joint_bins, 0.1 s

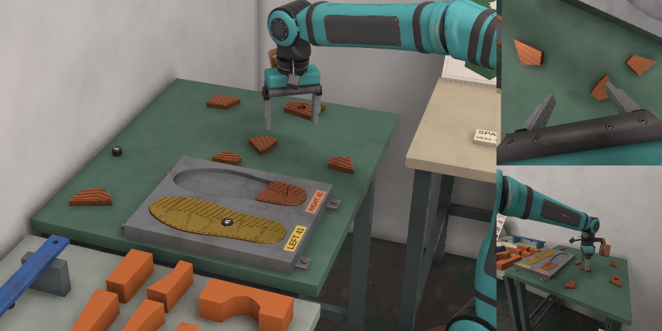R joints 16 -6 110 1 77 35, 565 -137 77, 0 1 -100, 78 63 1, 94. Camera -86 1304 930, 40 -76 -52, -89 -46 -1

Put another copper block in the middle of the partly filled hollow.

135 133 123 128 127 140 218
